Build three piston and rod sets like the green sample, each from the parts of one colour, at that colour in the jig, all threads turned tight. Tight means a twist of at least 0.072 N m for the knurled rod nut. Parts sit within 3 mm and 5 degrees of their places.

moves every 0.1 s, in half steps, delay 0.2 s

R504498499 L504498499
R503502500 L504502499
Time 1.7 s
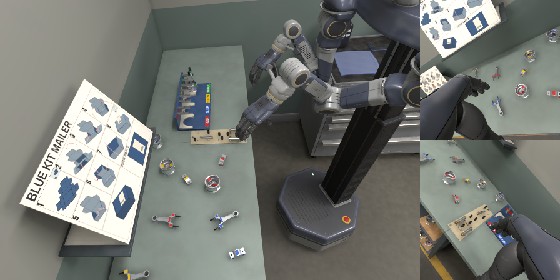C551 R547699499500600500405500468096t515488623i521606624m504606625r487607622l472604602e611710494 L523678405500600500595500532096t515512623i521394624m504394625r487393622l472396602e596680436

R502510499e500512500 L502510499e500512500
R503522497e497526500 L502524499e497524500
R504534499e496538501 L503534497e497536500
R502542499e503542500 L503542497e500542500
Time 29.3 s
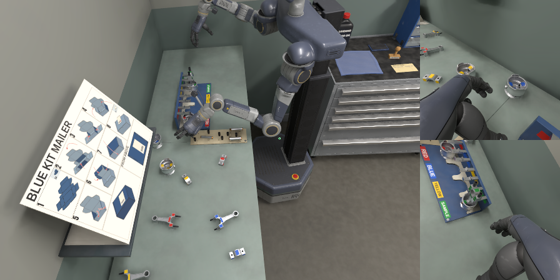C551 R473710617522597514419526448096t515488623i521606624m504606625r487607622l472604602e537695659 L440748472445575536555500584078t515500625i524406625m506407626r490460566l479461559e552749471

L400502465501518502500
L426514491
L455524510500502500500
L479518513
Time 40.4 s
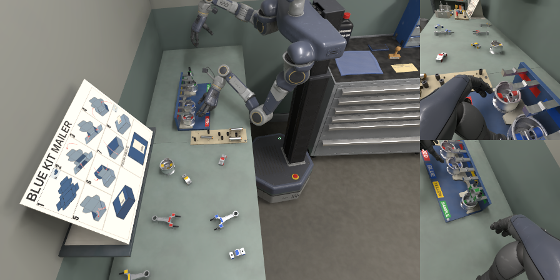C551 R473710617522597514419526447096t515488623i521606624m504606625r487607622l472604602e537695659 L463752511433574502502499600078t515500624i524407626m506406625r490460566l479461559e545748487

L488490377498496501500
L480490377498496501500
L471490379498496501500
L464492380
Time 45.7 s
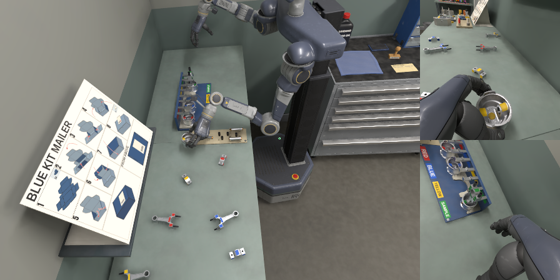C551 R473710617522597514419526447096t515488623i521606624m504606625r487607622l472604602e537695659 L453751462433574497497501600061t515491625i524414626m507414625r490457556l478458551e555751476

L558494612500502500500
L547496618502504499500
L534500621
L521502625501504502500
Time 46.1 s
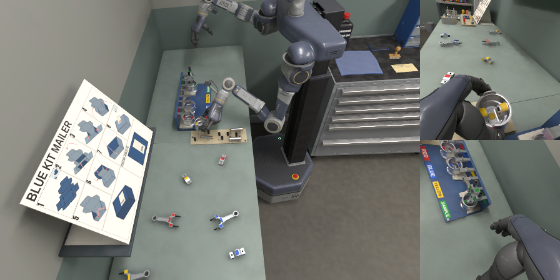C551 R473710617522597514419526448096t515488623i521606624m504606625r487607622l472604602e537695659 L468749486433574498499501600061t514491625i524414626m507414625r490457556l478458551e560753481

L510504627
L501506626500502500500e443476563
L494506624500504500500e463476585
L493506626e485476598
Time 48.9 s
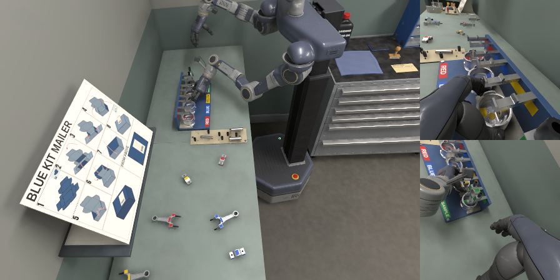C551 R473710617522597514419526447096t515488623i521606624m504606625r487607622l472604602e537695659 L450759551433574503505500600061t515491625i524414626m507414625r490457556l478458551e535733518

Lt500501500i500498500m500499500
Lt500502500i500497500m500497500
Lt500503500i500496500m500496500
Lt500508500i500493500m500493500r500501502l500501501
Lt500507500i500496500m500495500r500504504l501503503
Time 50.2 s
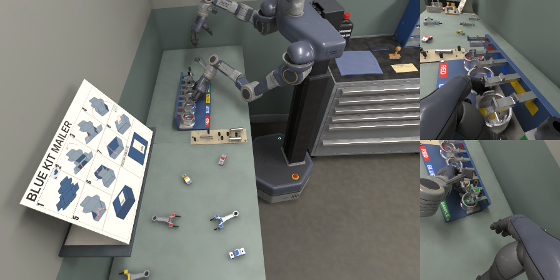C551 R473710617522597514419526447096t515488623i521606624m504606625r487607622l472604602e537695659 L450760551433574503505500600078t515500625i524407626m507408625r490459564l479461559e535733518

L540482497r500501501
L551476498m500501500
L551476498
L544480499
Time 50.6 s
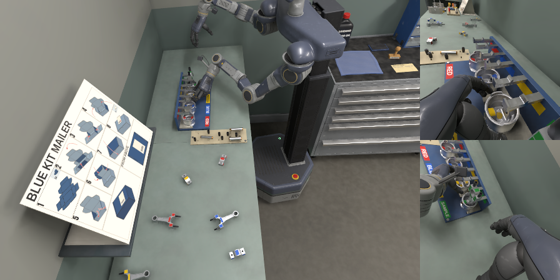C551 R473710617522597514419526447096t515488623i521606624m504606625r487607622l472604602e537695659 L455757551433574503505500600079t515500625i524407626m507405625r490459566l478461560e537736517

L530486498
L514494498
hold
hold
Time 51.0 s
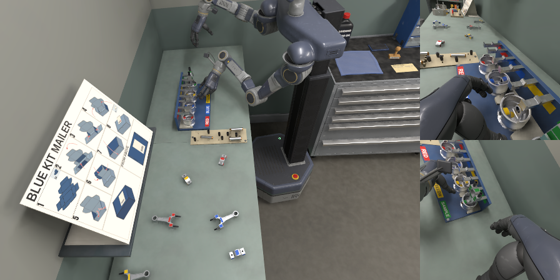C551 R473710617522597514419526447096t515488623i521606624m504606625r487607622l472604602e537695659 L463753550433574503505500600079t515500625i524407626m507406625r490460566l478461560e541739515

hold
Li499499500m500501500
Lt500502500i497496500m499514497
Lt500507499i494492499m498533484
Lt500510499i493490498m499545462
Lt500510499i494492498m501533457
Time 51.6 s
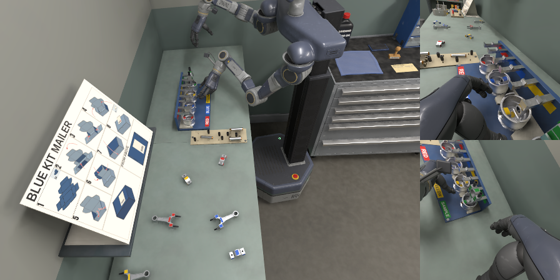C551 R473710617522597514419526447096t515488623i521606624m504606625r487607622l472604602e537695659 L463753550433574503505500600078t515501625i523405626m506410625r490460566l478461560e541739515

Lm501516470
hold
Lm500502493
hold
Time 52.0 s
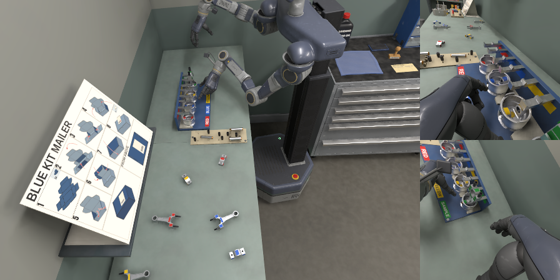C551 R473710617522597514419526447096t515488623i521606624m504606625r487607622l472604602e537695659 L463753550433574503505500600072t515511623i515394624m506455581r490460566l478461560e541739515

hold
hold
hold
hold
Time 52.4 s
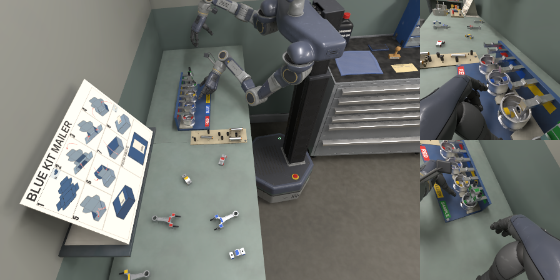C551 R473710617522597514419526447096t515488623i521606624m504606625r487607622l472604602e537695659 L463753550433574503505500600071t515512623i515394624m506457574r490460566l478461560e541739515

L505498464502498499500t500496501i500501500
L506498425502496499500t500489502i500509502
L507498398500496497500i500512502
L506498386500496497500t500492501i500508501
L507498380500494497500t500495500i500505500
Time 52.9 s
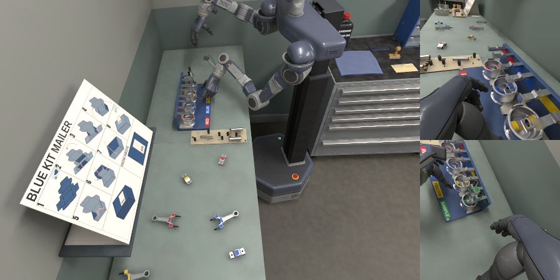C551 R473710617522597514419526448096t515488623i521606624m504606625r487607622l472604602e537695659 L464753540434575503504500600062t515506624i515400625m506457574r490460566l478461560e542742510

L507498380500492497500t500496500i500504500
L507498380500494497500t500496500i500504500
L507498377500494497500t500493501i500507501l501500499
L507498377500494497500t500498500i500501500l501500500
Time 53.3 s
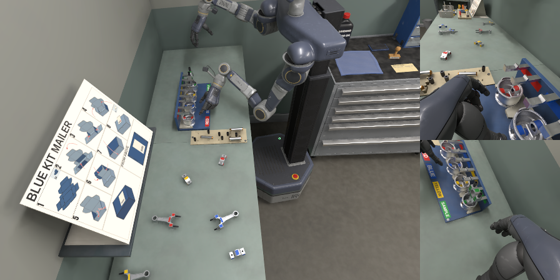C551 R473710617522597514419526447096t515488623i521606624m504606625r487607622l472604602e537695659 L465753517435576501500499600052t515499624i515408626m506457574r490460566l478461560e550749498

L507498380500494497500t500491500i500509500m500500499r500500499l500500499
L507498380499492498500t500502499i500498499m500499500r500500501l500500501
L507496380499492498500t500493500i500506500m500500499r500500499l500500499
L508496379500494497500t500505500i500495500m500500501r500500501l500500501
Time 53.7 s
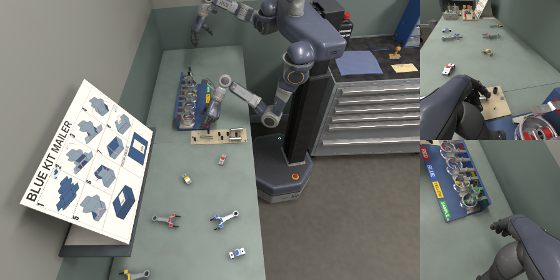C551 R473710617522597514419526448096t515488623i521606624m504606625r487607622l472604602e537695659 L466753487438578498496499600041t515492625i515415626m506457574r490460565l479461559e558753490

L508498379500494497500i500496500
L508498379499494496500
L507498380499494496500
L507498380500494497500l501500499
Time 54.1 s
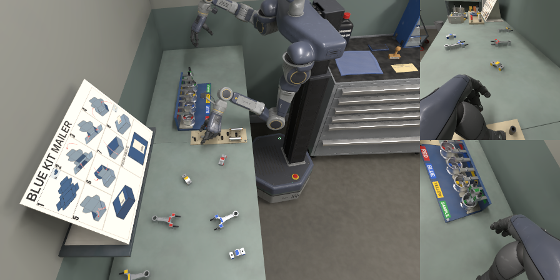C551 R473710617522597514419526448096t515488623i521606624m504606625r487607622l472604602e537695659 L467753461440580495491499600046t515495625i515411626m506457574r490460566l478461560e562754486

L505498378500494497500
L507498377499494498500
L508498379499494498500
L508498381500494497500
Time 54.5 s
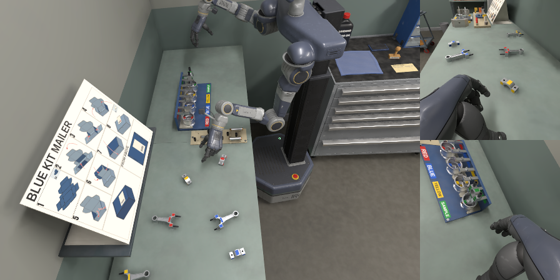C551 R473710617522597514419526448096t515488623i521606624m504606625r487607622l472604602e537695659 L468752434442581493487499599048t515496625i515410626m506457575r490460566l479461559e559753483

L508496384500494497500e463484461
L507498396500494497500
L506498415499494498500
L503498452
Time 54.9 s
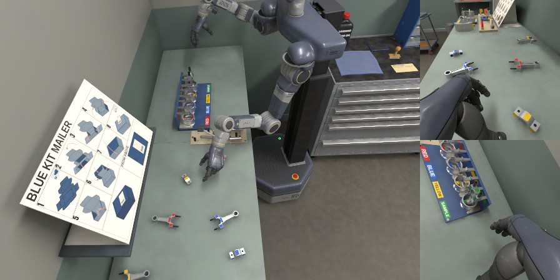C551 R473710617522597514419526448096t515488623i521606624m504606625r487607622l472604602e537695659 L469752408445583491483499598048t515496625i515410626m506457575r490460566l479461559e552750477

hold
L501500502500500500500
hold
B500501499
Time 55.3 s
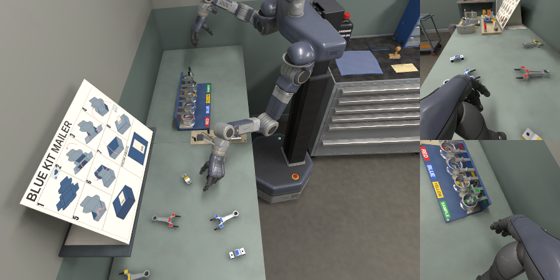C551 R473710617522597514419526448096t515488623i521606624m504606625r487607622l472604602e537695659 L470752399445583490481500598048t515496625i515410626m506457575r490460566l479461559e548748472

B497508496
B492520489
L506500495 B486534481
B482545475
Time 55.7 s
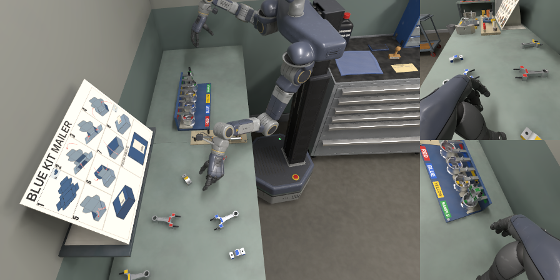C551 R474710617522597513419526448096t515488623i521606624m504606625r487607622l472604602e538695658 L469752399445583490482500598048t515496625i515410626m506457575r490460566l479461559e548748472

B480552472
B480553471
B482550472
B485541476
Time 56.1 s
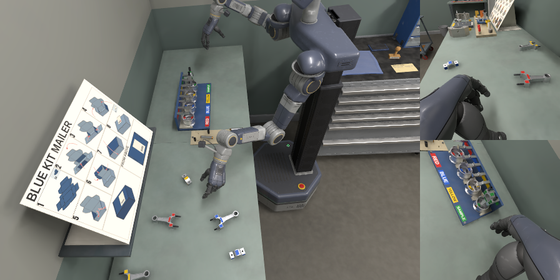C551 R492709605523597512415526455096t515488623i521606624m504606625r487607622l472604602e555695644 L470752389444583495489499599048t515496625i515410626m506457575r490460566l479461559e553748457

B489530483
B493516491
B498508496
B499512493
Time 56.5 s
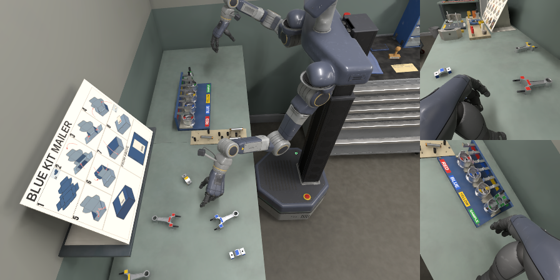C551 R504709595524597511412526460096t515488623i521606624m504606625r487607622l472604602e572695629 L468753381444583498496499600048t515496625i515410626m506457575r490460566l479461559e556748443

B499526486
B497541478
B497552473
B496558470
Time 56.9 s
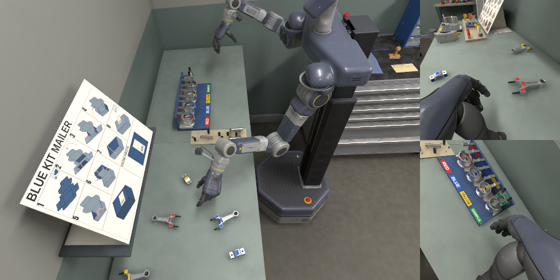C551 R507711594524597509411526463096t515488623i521606624m504606625r487607622l472604602e576695623 L464751380444583499499501600048t515496625i515410626m506457575r490460566l479461559e555748438

B497560470
B497557470
B497551473
B497541478
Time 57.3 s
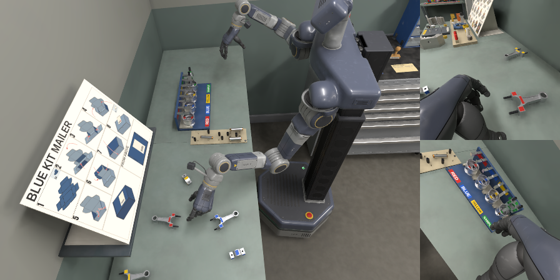C551 R516709574525597508408526471096t515488623i521606624m504606625r487607622l472604602e587695601 L455752365444583505508499600048t515496625i515410626m506457575r490460566l479461559e551748418

B498528485
B499514492
hold
hold
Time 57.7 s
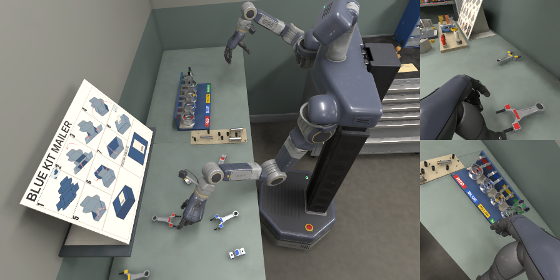C551 R521709563525597507406526477096t515488623i521606624m504606625r487607622l472604602e595695583 L447753358445583509514499599048t515496625i515410626m506457575r490460566l479461559e545748403

hold
hold
hold
hold
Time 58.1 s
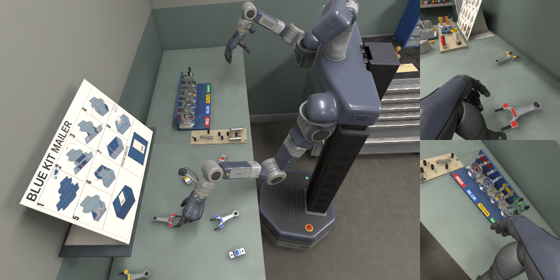C551 R522710565525597506406526477096t515488623i521606624m504606625r487607622l472604602e595695582 L447752360445583508514500599048t515496625i515410626m506457575r490460566l479461559e545748403

hold
L501498502
hold
hold
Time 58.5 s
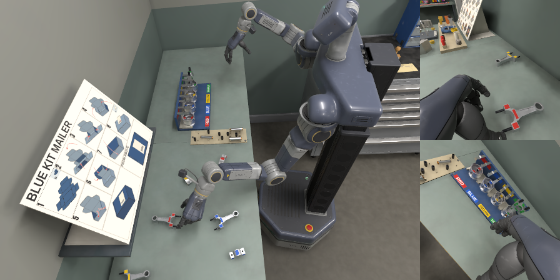C551 R522710564525597506406526477096t515488623i521606624m504606625r487607622l472604602e595695582 L447752359445583508514499599048t515496625i515410626m506457575r490460566l479461559e545748403

L497502500
L489508502
L484514503498502501500
L486516502
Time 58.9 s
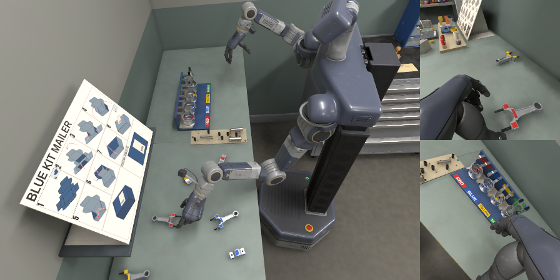C551 R522710564525597506406526477096t515488623i521606624m504606625r487607622l472604602e595695582 L446753360445583508514499599048t515496625i515410626m506457575r490460566l479461559e545748403

L493514501
L497506500
hold
hold
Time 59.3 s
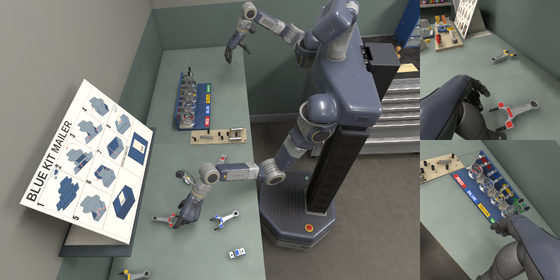C551 R522710564525597506406526477096t515488623i521606624m504606625r487607622l472604602e595695582 L443756361445583508515500599048t515496625i515410626m506457575r490460566l479461559e545748403

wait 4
L493512498
L483526499502498499500
L477534501
L476536503
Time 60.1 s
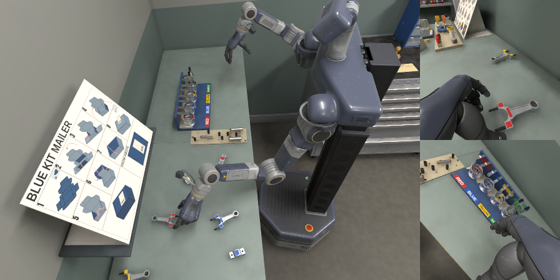C551 R522710564525597506406526477096t515488623i521606624m504606625r487607622l472604602e595695582 L443757360445583508515500599048t515496625i515410626m506457575r490460566l479461559e544748403

L481532503
L487522501
L493510501
hold
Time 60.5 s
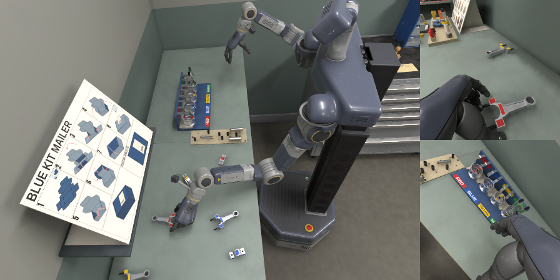C551 R521710564525597506406526477096t515488623i521606624m504606625r487607622l472604602e595695582 L438764361445583508514499599048t515496625i515410626m506457575r490460566l479461559e542747403

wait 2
Lt500497500i500504500
hold
Lt500497500i500504500
Lt500497500i500504500
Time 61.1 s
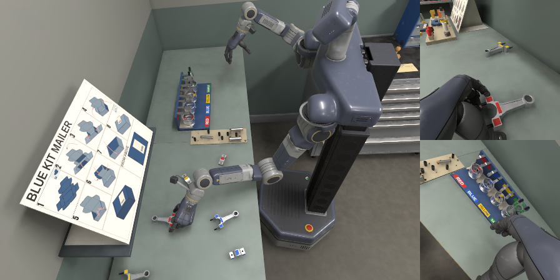C551 R522710564525597506406526477096t515488623i521606624m504606625r487607622l472604602e595695582 L436766361445583508514500599047t515496625i515411626m506457575r490460566l479461559e542747403

Lt500497500i500504500
Lt500497500i500504500
Lt500497500i500505500
L502500499t500497500
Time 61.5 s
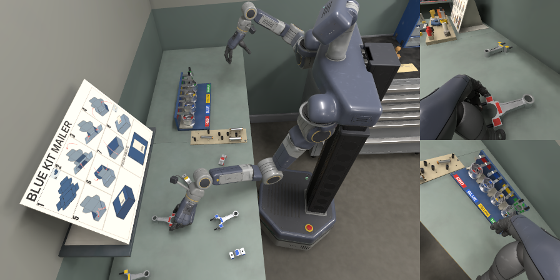C551 R522710564525597506406526477096t515488623i521606624m504606625r487607622l472604602e595695582 L436766361445583508514500599040t515492625i515417626m506457575r490460566l479461559e542747403

Lt500497500i500501500
Lt500497500i500505500r500500499
Lt501487499i501514498m500500497r500500497l500499498
Lt501477497i502524496l500500497
Lt502474496i503525495m500500497r500500497
Lt502472495i503527494m500500497r500500497l501500498
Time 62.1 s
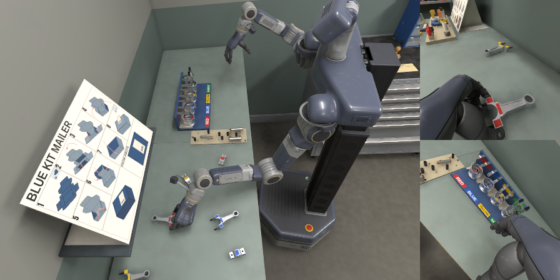C551 R522710564525597506406526477096t515488623i521606624m504606625r487607622l472604602e595695582 L436766361445583508514500599035t515489625i515421625m506457573r490460565l479461558e542747403

Lm501500497r500500497l501499498
Lm501500497r500500497l501499498
Lm500500497r500500497l500500498
L502486499
L503464500m500500497r500499497l500500498
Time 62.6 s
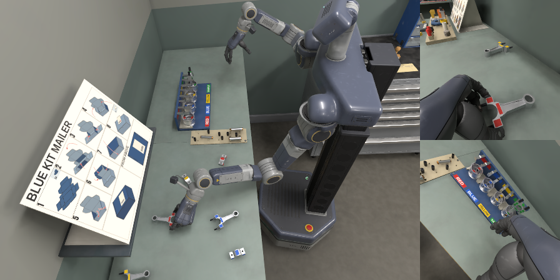C551 R522710564525597506406526477096t515488623i521606624m504606625r487607622l472604602e595695582 L436766361445583508514500599034t515488625i515421625m507457568r490460560l479460555e542747403

L507450520491510502500
L515454556476526503500m500500497l500499498
L518464585463536503500
L520470596459540504500m500499498r499499499l500499499
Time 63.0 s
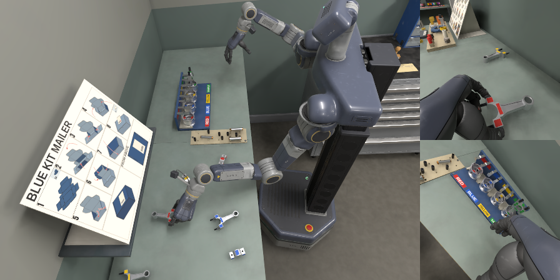C551 R521710564525597506406526477096t515488623i521606624m504606625r487607622l472604602e595695582 L437759365445583507520505598034t515488625i515421625m507457565r491459557l479460552e542747403

L522476601456544504500
L522480601456544504500
L522480601459544504500m500499500r500498499l500499499
L522478601459544504500
